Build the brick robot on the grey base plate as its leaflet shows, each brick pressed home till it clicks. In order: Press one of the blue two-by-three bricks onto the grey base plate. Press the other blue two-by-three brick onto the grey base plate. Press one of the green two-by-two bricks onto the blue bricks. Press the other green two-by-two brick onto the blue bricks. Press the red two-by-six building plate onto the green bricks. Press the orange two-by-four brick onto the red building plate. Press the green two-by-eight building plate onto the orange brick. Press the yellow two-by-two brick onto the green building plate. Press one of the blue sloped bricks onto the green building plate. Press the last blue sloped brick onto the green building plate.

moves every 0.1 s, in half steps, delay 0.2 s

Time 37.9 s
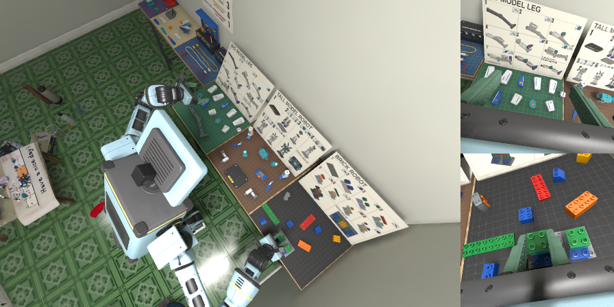C569 R553794247565564541554500416030e468747167 L451729426567557548558500419110e366751427

R500512500
R499516498498500501500
R499522498496502505500
R500530496495502508500
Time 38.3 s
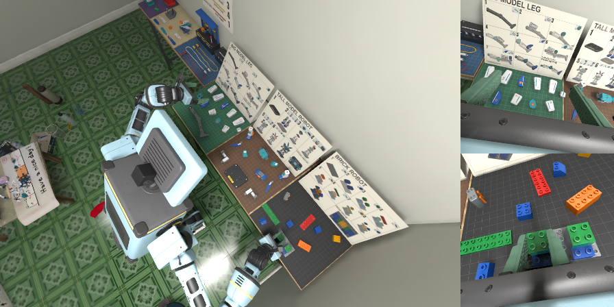C569 R553798247565564541554500416030e469747167 L451729426567557548558500419110e366751427

R500528496
R500530496
hold
hold
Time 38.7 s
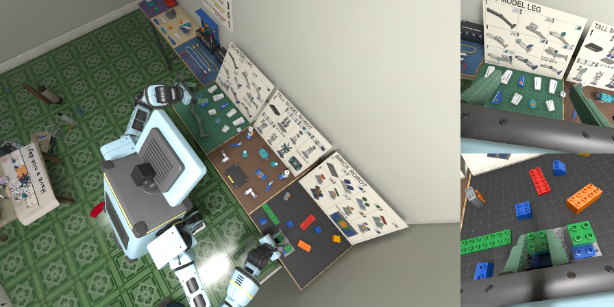C569 R553798247565564541554500416030e469747167 L450729426567557548558500419110e366751427

R501516497498500504500
R500506500498500501500
R500504500
R500504500500500500515
R500504500500500500512
hold
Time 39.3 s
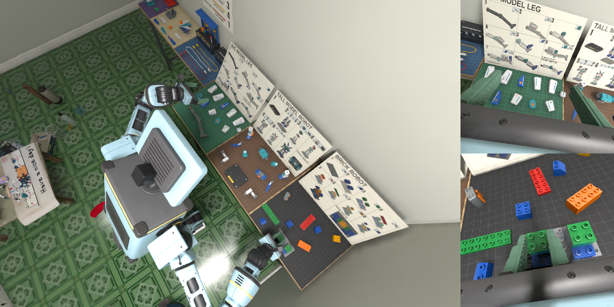C569 R553798247565564541554500416030e469747167 L451729426567557548558500419110e366751427

R500498500
R500494500
R500476500
R504458502500502500500
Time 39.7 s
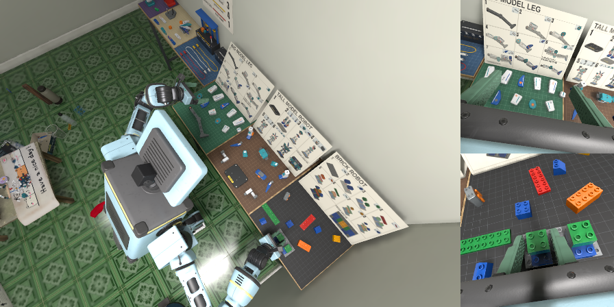C569 R553799247565564541554500416042e469747167 L451729426567557548558500419110e366751427

R520460509498514501500
R537472517498526501540
R546486520498534501540
R544496517499538503540
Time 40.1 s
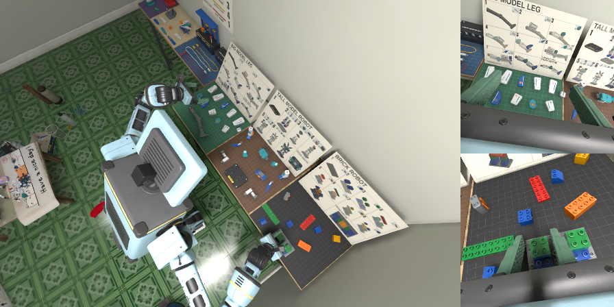C569 R556791248567565536548499412043e473746169 L451729426567557548558500419110e366751427

R539500516501538502540
R535502513500538500531
R534502512498538501500
R534504512498538501500
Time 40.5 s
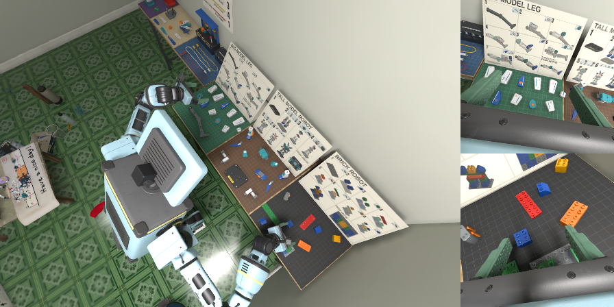C569 R565790252574566516522500402101e487745179 L451729426567557548558500419110e366751427

R532504513499538503500e555488557
R529504512499538503500e552484559
R529504512500538500500
R528506511500538500500
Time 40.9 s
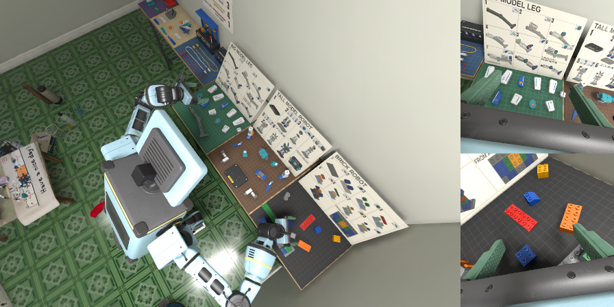C569 R572791254574567495493500400110e498742191 L451729426567557548558500419110e366751427

R528506511499538503500
R527506513499538503500
R529506515501538502500
R529508515501538502500
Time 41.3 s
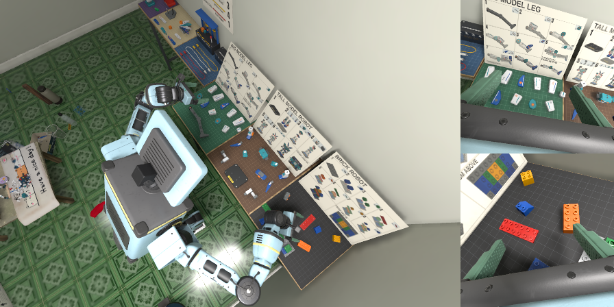C569 R579792257569568474465499406110e507741205 L451729426567557548558500419110e366751427

R530508514501538502500
R532508517500536500500
R535508518500534500500
R533508519501532502500
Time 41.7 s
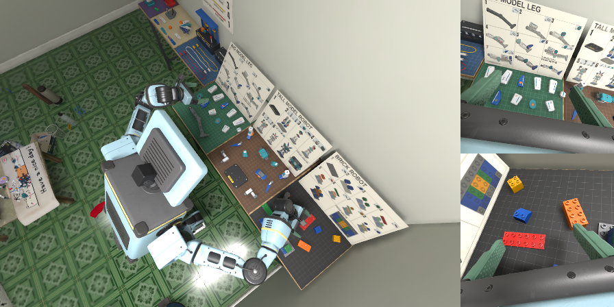C569 R584794260559569458443500418110e512742218 L451729426567557548558500419110e366751427

R530506517500522500500
R524506515502512499500
R514504507502506499500
R504500502
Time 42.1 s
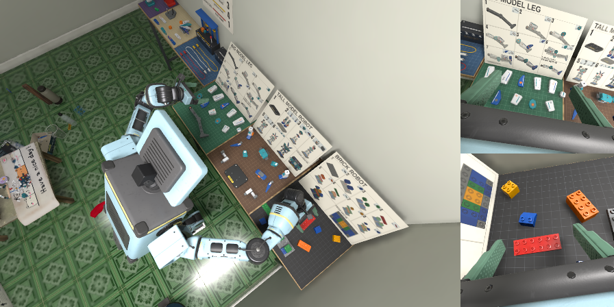C569 R592795264547569446425499434110e516744238 L451729426567557548558500419110e366751427

hold
hold
R501516497
R501532494
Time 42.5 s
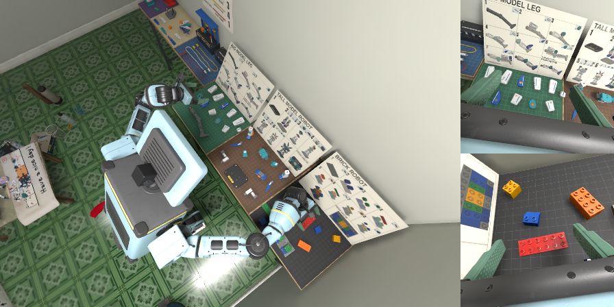C569 R593796265547569445424500435110e516745239 L451729426567557548558500419110e366751427

R503542493
R504542495
R502530496
R500516500
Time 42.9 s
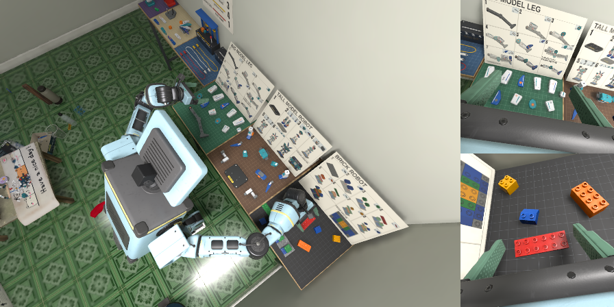C569 R593802264547569445424500435110e516748239 L451729426567557548558500419110e366751427

R500506500
hold
hold
R499500498498500501460
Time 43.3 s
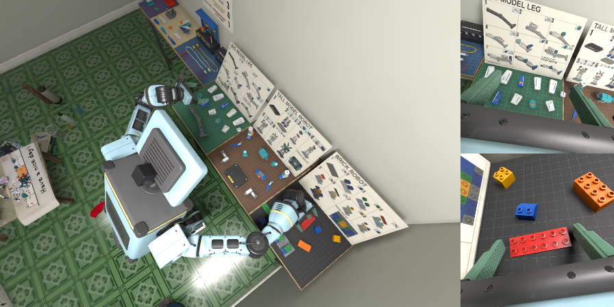C569 R594806263547569445424500435110e516749240 L451729426567557548558500419110e366751427

R499500498498500501460
R500500500500500500460
R500500500500500500490
R500498500500500500490e498488501
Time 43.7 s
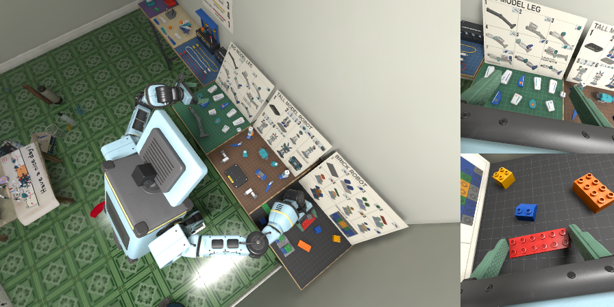C569 R593806263547569445424499435095e516749240 L451729426567557548558500419110e366751427

R500480500500496500490e499480491
R497460499502492499500
R490454492500482500500
R480454484500470500500
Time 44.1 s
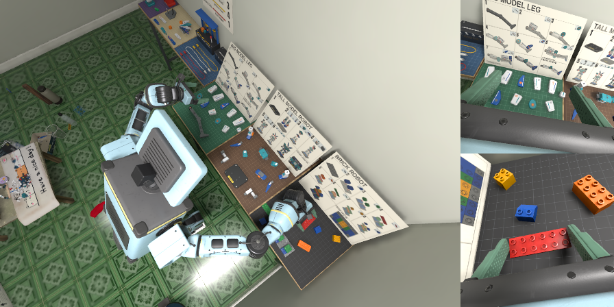C569 R593803263548569446425500433095e516746237 L451729426567557548558500419110e366751427

R475460480500464500500
R473468479501464502500
R473478479501464502500
R474482481500464500500
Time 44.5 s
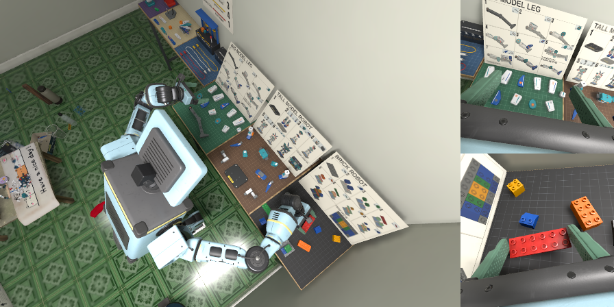C569 R589794260559569458442500419095e512741219 L451729426567557548558500419110e366751427

R474484481500462500500
R474486481500462500500
R471488481500464500500
R471490481500464500500
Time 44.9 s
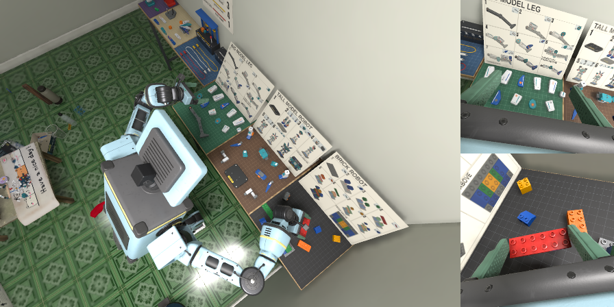C569 R583790256568569476467500406095e505740202 L451729426567557548558500419110e366751427

R472492482501464502500
R470494483501464502500
R469494482500464500500
R468496480500462500500
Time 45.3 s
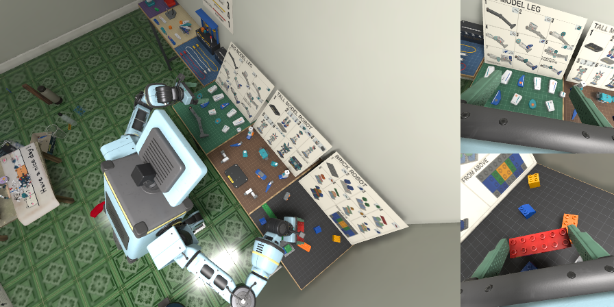C569 R577788252572570495493500400095e496742188 L451729426567557548558500419110e366751427

R468498480500462500500
R465498479501464502500
R462500477501464502500e439516456
R461504475500464500500e438520459
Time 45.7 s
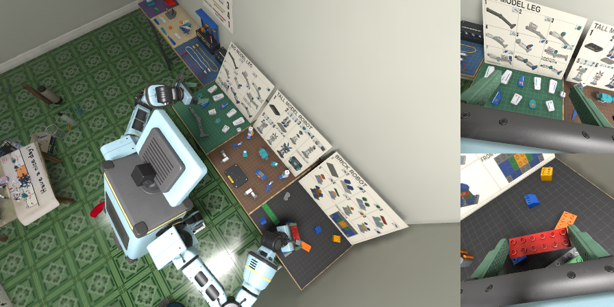C569 R570787247570569515522499402095e484744176 L451729426567557548558500419110e366751427

R459510474500464500500e437520462
R461514475500468500500
R472520482500478500500
R484522489500488500500
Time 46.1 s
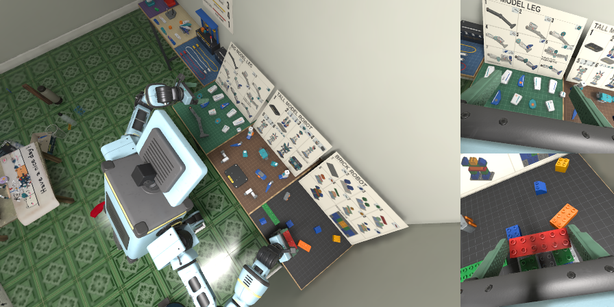C569 R562788243565570531544499410095e474747170 L451729426567557548558500419110e366751427

R492516495
hold
hold
hold
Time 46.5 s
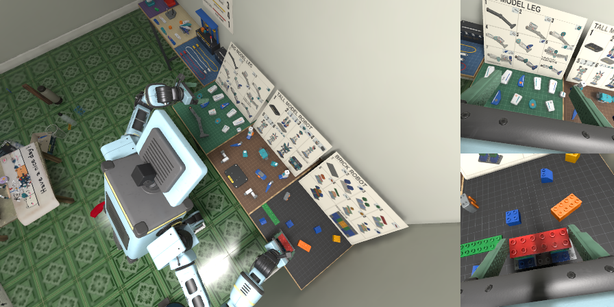C569 R558792240561569538553500415095e468748167 L451729426567557548558500419110e366751427

R500506500500498500500
R500510500499498498500
R500512500
R498510501
R500514500
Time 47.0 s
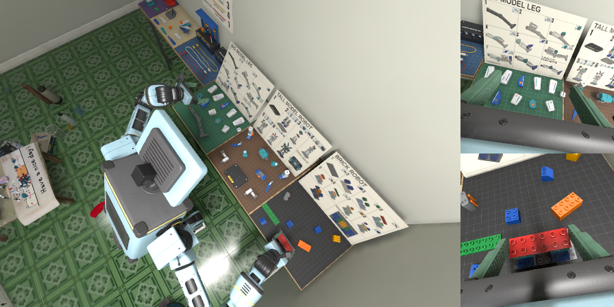C569 R558793240561569538554499416095e468748167 L451729426567557548558500419110e366751427

R499520498498500504500
R500528496
R500534496495500508500
R500530496
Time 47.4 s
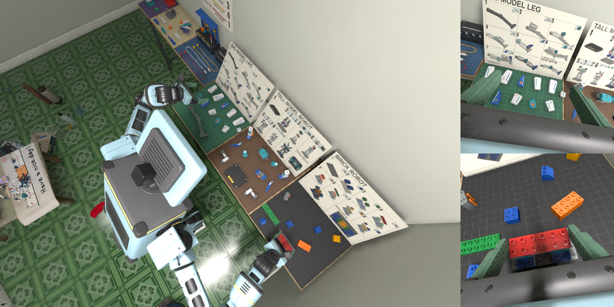C569 R558794240561569538554499416095e468748167 L450729426567557548558500419110e366751427

R500528496
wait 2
R501516497498500504500
R499504498500500500500
R499502498
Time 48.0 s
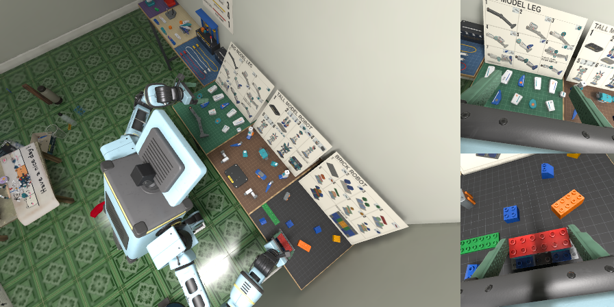C569 R558795240561569538554499416095e468748167 L450729426567557548558500419110e366751427

R500502500500500500514
R500502500500500500512
hold
hold
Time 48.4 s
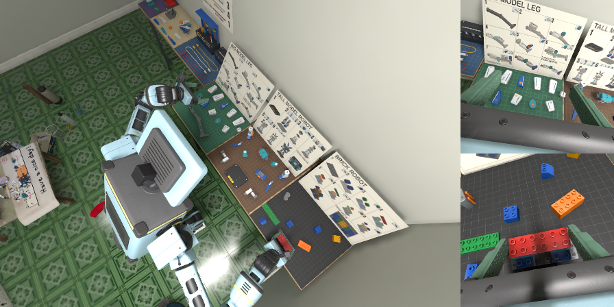C569 R558795240561569538554499416101e468748167 L451729426567557548558500419110e366751427

R502496499
R504478500500498500500
R513460499500494500465
R541458493498482501500
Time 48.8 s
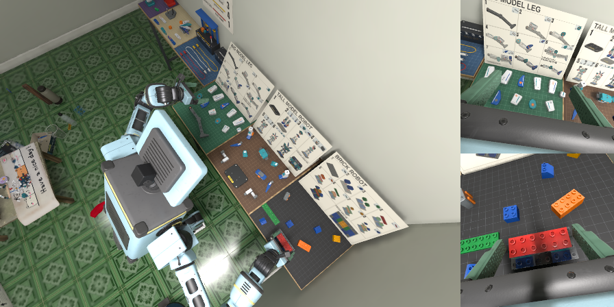C569 R558795240561569539554499416107e468748167 L451729426567557548558500419110e366751427

R566470489499468503500
R575488488501462502500
R572500487503462501500
R568514487500464500500
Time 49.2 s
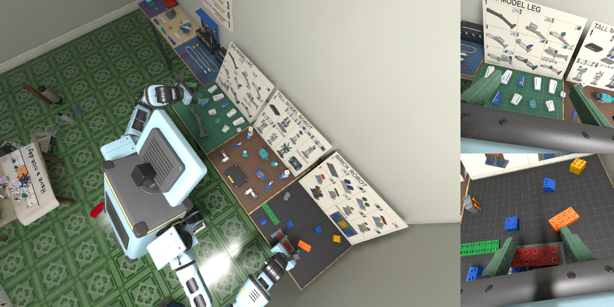C569 R568787238553570548568499426072e476746171 L451729426567557548558500419110e366751427

R563524488500466500500
R544532491502476499500
R525532494501488497500
R510520496499496498500
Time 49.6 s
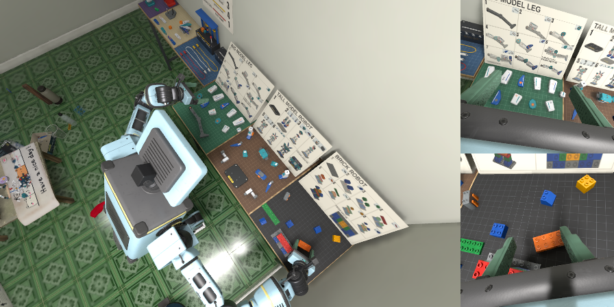C569 R582791236538570561584501446072e489744180 L451729426567557548558500419110e366751427

R503506498
R500502500500500500500
hold
hold
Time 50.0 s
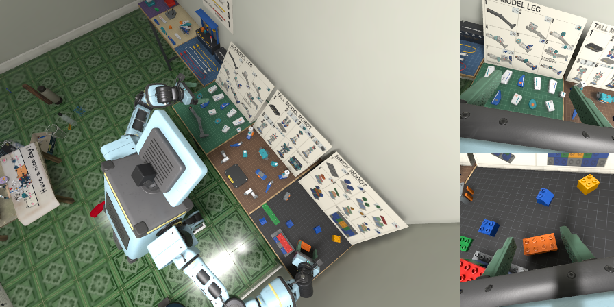C569 R584794235536570562586500449072e490744182 L451729426567557548558500419110e366751427

R499518503
R499534506
R500544507
R502542506
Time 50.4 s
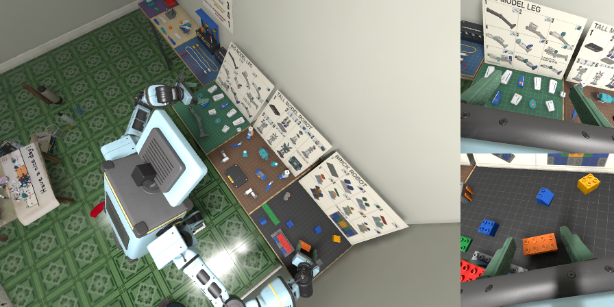C569 R584797235536570562586500449072e491745182 L451729426567557548558500419110e366751427

R502532503
R501516502
R500506500
hold
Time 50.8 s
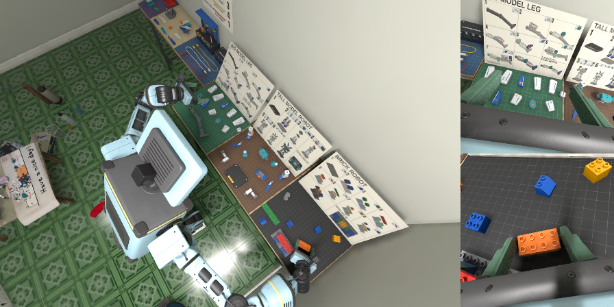C569 R584804236536570562586500449072e492746184 L451729426567557548558500419110e366751427

hold
R500500500500500500460
R500500500500500500460
R500500500500500500460
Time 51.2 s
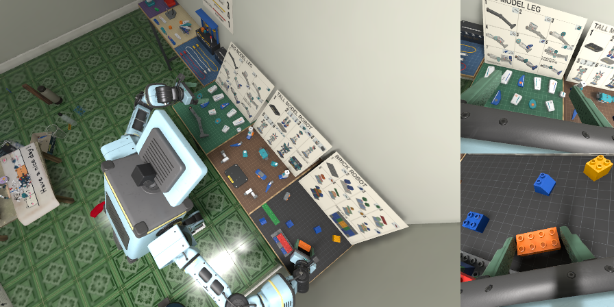C569 R584805236536570562586500449066e492746184 L451729426567557548558500419110e366751427

R500500500500500500490
R500496500500502500490
R498476501500504500490
R494452502500508500500
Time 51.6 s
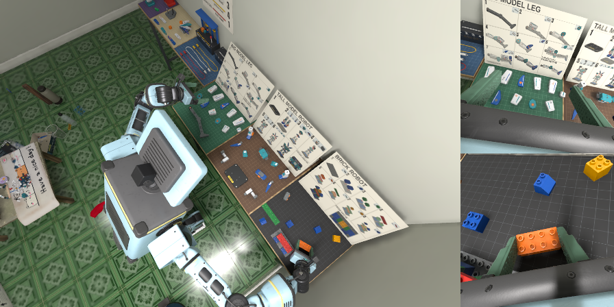C569 R584805236537570562586500449062e492746184 L451729426567557548558500419110e366751427

R475434502500518500500
R456426505500528500500
R439436508500534500500e433510450
R432454508501536502500e435516458
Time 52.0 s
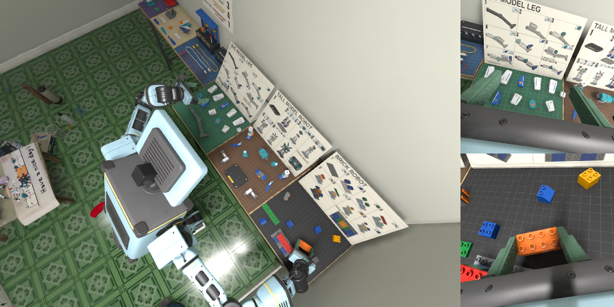C569 R579792237545570556578500438062e484745176 L451729426567557548558500419110e366751427

R425472510501536502500e436518463
R419490511500534500500
R435512510500524500500
R461526506501514502500
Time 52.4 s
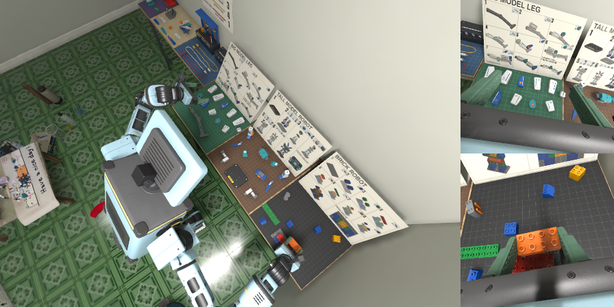C569 R563785239558569543559500420062e470748168 L451729426567557548558500419110e366751427

R485522502501506502500
R496510500
hold
hold
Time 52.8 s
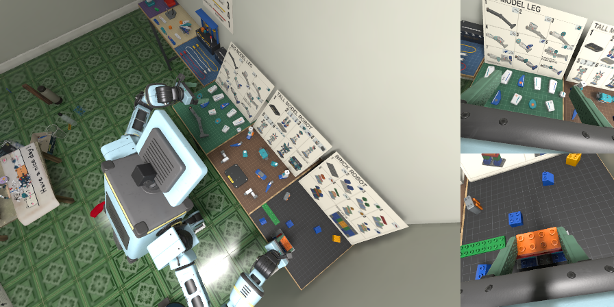C569 R558789240560569539554500416062e467748166 L451729426567557548558500419110e366751427

R500508500
R500514500
R499514498
R499512498
R500514500498500501500
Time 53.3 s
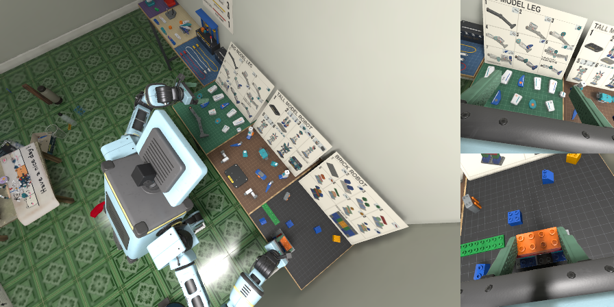C569 R557791240560570539554500416062e467748166 L451729426567557548558500419110e366751427

R501522497498500504500
R501530497497500507500
R501538497495502508500
R501534497
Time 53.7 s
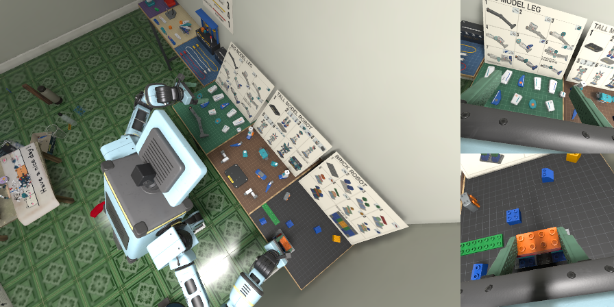C569 R557792240561569539554500416062e468748166 L450729426567557548558500419110e366751427

hold
hold
R501518497498500504500
R499506498498500501500
R500502500
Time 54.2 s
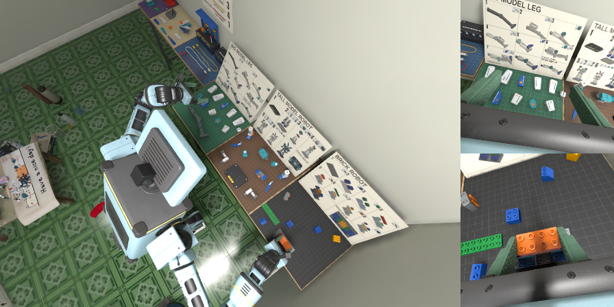C569 R557792240561569539554500416062e468748166 L450729426567557548558500419110e366751427

R500502500500500500514
R500502500500500500512
hold
hold
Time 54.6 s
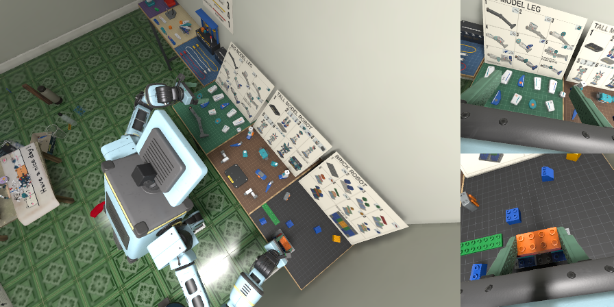C569 R557792240561569539554500416075e467748166 L451729426567557548558500419110e366751427

R500496500
R500476500e497508499
R499454498500502500500
R493452485500516500500
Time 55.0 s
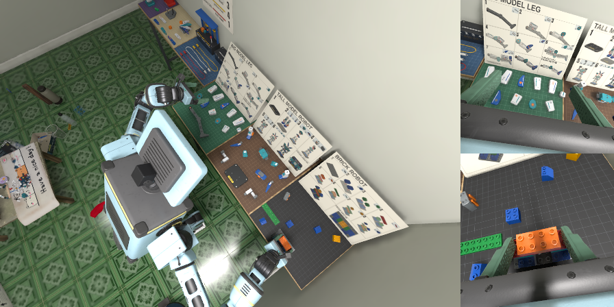C569 R557792240560570539554500416074e467748166 L451729426567557548558500419110e366751427

R483460473499530498469
R478472466501536497500
R478482466501538497500
R480490465500540500500
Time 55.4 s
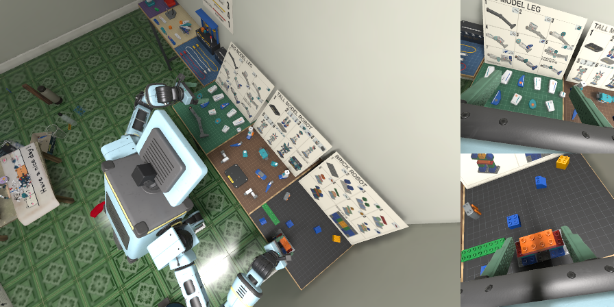C569 R555782236566569529541500409065e464749165 L451729426567557548558500419110e366751427

R478492466500540500500e491510496
R478492466501538497500
R477494467501538497500
R476496466499538498500
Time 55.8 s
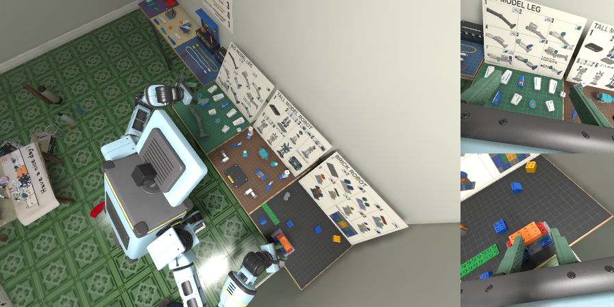C569 R550780228573568509513500401043e461751164 L451729426567557548558500419110e366751427

R475496464499538498500
R474496462500538500500
R473496465500534500500
R476498470498524501500
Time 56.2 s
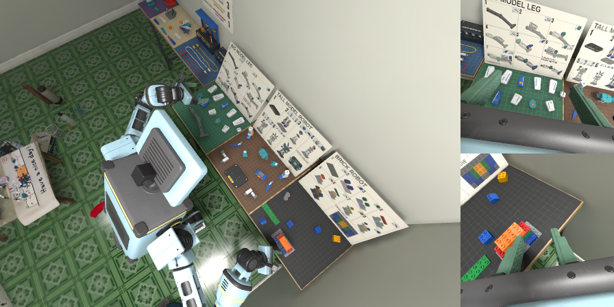C569 R545779222574567491488500401043e461750164 L451729426567557548558500419110e366751427

R479500475498516501500e492508498
R489500486
R497500495500502500500
hold
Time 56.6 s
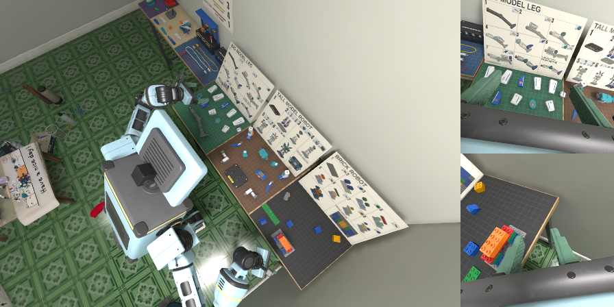C569 R540778215570567476468500405043e459751163 L451729426567557548558500419110e366751427

hold
B502502502
B508507508
B516514517
L502504506 B525521526
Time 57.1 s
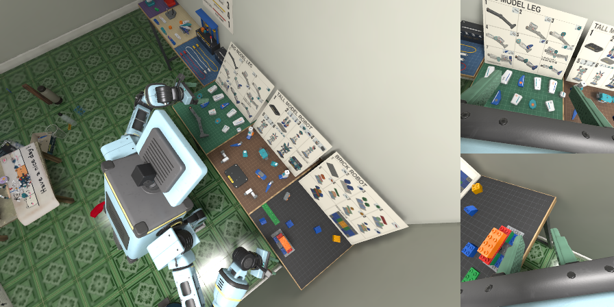C569 R540778215570567477468500405043e461751166 L450729427567557548559500419110e365751429

B532527532
B536532537
B538534540
B538535540
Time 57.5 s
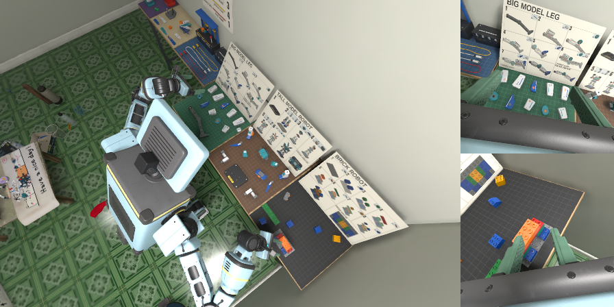C569 R548778243572567482476500403043e475751190 L442729447562557553565500424110e356751443

B536533538
B532529534
B527523528
B520517520
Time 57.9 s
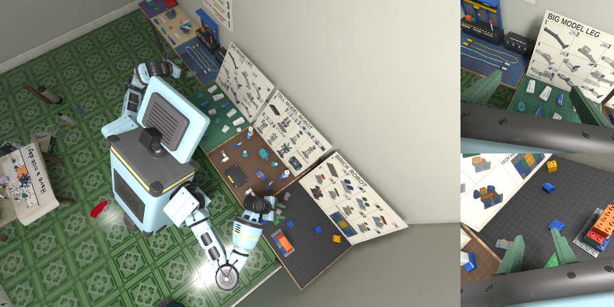C569 R556778286574567491488500401043e489751223 L426729475556557560573500432110e341751460

B511510512
hold
hold
hold
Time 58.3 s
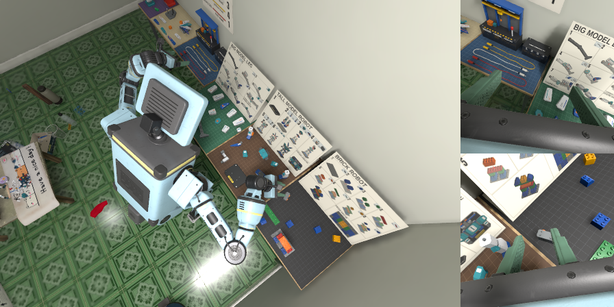C569 R558778305574567495493499400043e493751235 L418730487552557563577500436110e335751466

R501500502
hold
hold
hold
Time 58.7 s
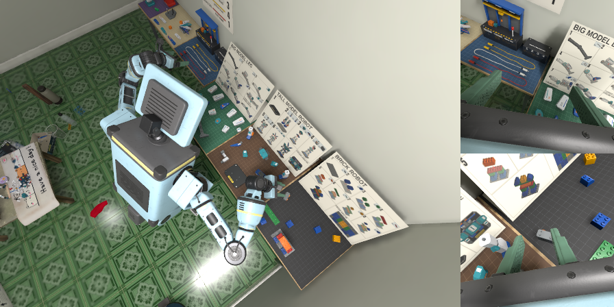C569 R558778304574567495493500400043e493751234 L418729486552557563577500436110e335751466

R495508489500506500500
R489516476500514500500
R484520468499524498500
R484522463499532498500
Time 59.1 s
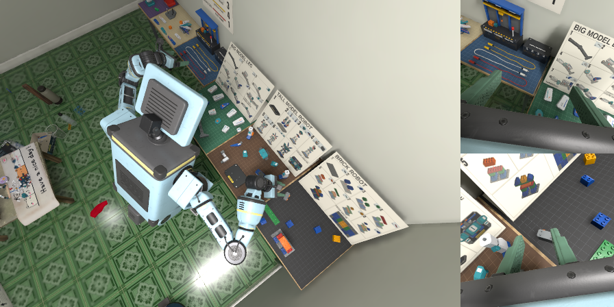C569 R557779302574567492490500401043e492751234 L418729486552557563577500436110e335751466

R484522463499536498500
R482522464499536498500
R483520466499536498500
R484518468500538500500
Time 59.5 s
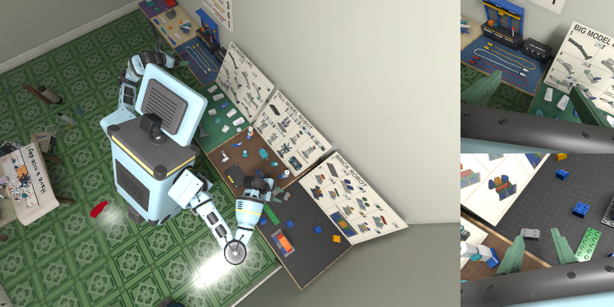C569 R553784295571566475467500406043e493750234 L418729486552557563577500436110e335751466

R484518468500538500500
R481520467499536498500e519482511
R481520467499536498500e519478511
R480522465497536499500e516484511
